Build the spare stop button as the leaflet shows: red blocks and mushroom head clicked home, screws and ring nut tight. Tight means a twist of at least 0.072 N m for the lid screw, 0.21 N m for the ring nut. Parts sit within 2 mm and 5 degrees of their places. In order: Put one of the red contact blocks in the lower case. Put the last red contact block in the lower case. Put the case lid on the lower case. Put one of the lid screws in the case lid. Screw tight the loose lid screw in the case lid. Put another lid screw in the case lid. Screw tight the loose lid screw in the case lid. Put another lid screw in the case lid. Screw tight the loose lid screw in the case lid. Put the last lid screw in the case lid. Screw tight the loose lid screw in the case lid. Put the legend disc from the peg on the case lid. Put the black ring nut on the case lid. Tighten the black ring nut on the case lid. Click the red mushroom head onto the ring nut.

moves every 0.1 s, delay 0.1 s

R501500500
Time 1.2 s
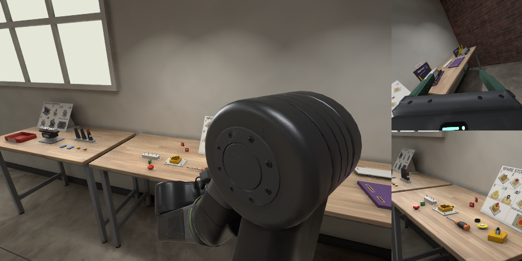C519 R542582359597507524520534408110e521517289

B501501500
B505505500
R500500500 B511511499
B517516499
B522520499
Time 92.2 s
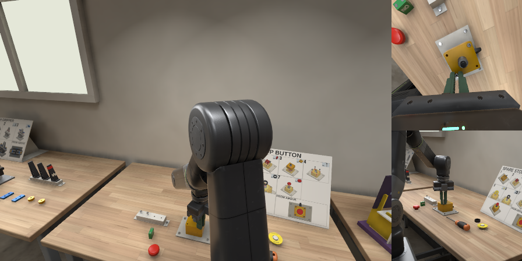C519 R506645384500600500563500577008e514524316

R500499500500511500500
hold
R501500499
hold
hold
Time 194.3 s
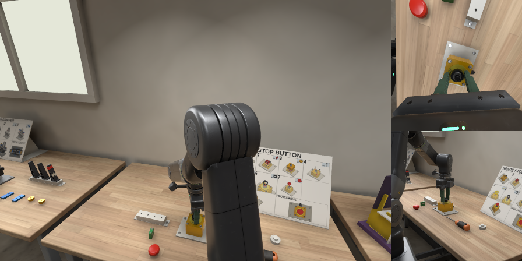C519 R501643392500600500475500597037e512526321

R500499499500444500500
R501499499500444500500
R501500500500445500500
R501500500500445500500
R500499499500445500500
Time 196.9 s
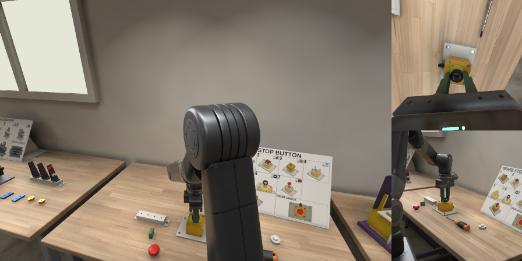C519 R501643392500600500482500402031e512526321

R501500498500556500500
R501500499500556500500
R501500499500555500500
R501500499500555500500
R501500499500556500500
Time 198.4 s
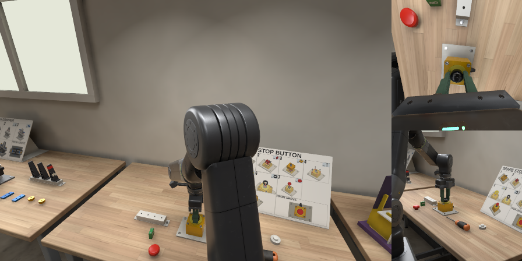C519 R501643392499600500515500599031e512526321

R502500498500556500500
R502500498500551499510
R502500498500532499506
hold
R501499499500501500500
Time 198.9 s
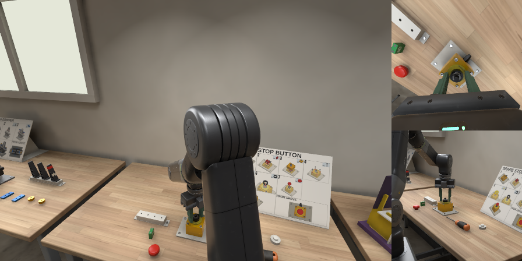C519 R501643392500600500582500557041e512526321

hold
hold
hold
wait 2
R500500499500477500500
R500500499500453500500
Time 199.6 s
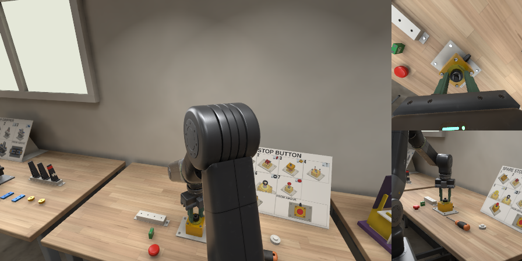C519 R501643392500600500579500561037e512526321

R501499499500445500500
R501499499500444500500
R501499499500444500500
R500500499500445500500
R500500499500445500500
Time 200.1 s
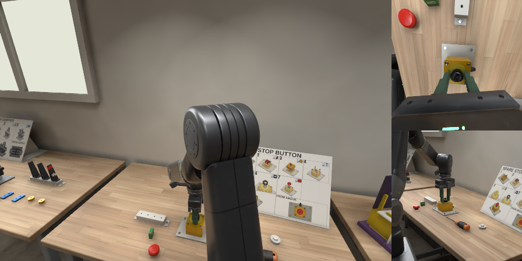C519 R501643392500600500486500599037e512526321

R501499499500444500500
R501499499500444500500
R501499499500445500500
R500499499500445500500
R501499499500445500500
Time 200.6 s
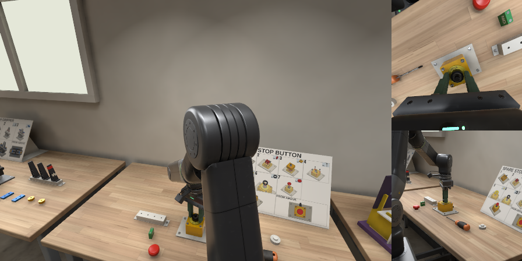C519 R501643392500600500411500545037e512526321

R501500499500445500500
R501500499500444500500
R500499499500444500500
R500499499500445500500
R501499499500445500500
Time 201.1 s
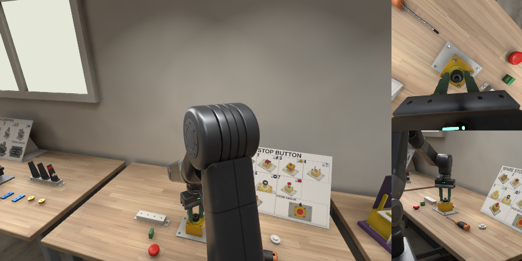C519 R501643392500600500424500435037e512526321

R501500499500444500500
R501500499500444500500
R500499499500445500500
R500499499500445500500
R501499500501448500463
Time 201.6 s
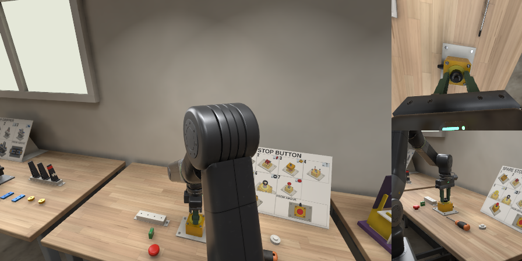C519 R501643391500600500510500401037e512526321

R501499500501468500500
R501499499500490500500
hold
hold
hold
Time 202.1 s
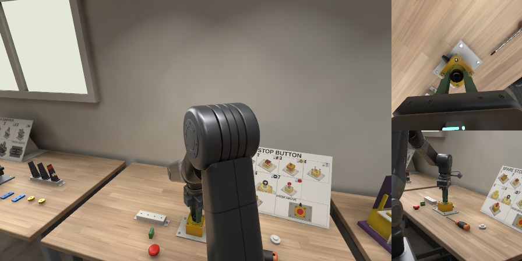C519 R501643392500600500556500417031e512526321

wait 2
R501500498500523500500
R501500498500547500500
R501500498500555500500
R501500498500556500500
R501500498500556500500
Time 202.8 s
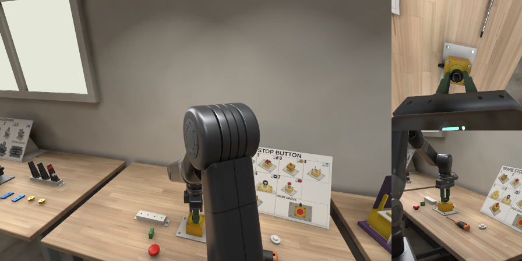C519 R501643392500600500493500400031e512526321

R501500498500556500500
R501500498500557500500
R501500498500557500500
R501500499500556500500
R501500499500556500500
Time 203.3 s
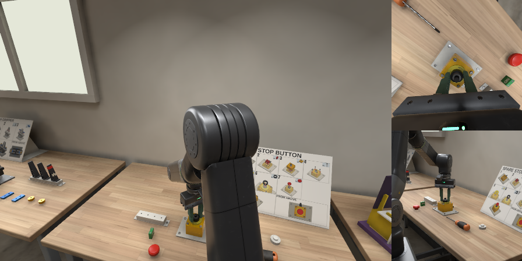C519 R501643392500600500409500459031e512526321

R501500499500556500500
R501500499500556500500
R501500499500556500500
R501500499500556500500
R501500499500556500500
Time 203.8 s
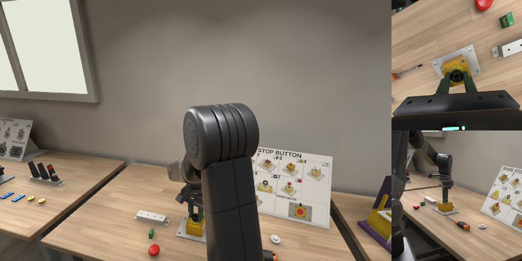C519 R501643392500600500420500560031e512526321

R501500499500556500500
R501500498500556500500
R501500498500557500500
R501500498500557500500
R501500498500556500500
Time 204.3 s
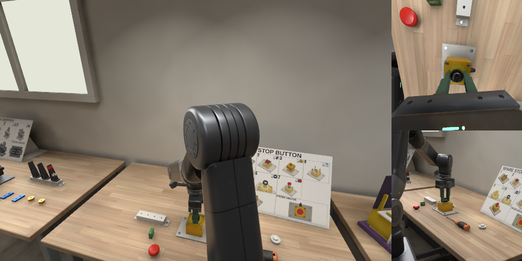C519 R501644392500600500515500599031e512526321

R501500498500556500500
R501500498500552500510
R501500498500532500506
R501500498500512500500
hold
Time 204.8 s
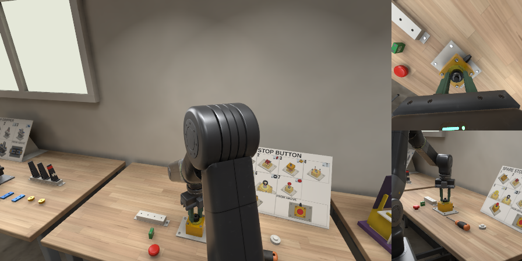C519 R501644392500600500582500557031e512526321

hold
hold
hold
hold
R501499500500476500500
R501499500500452500500
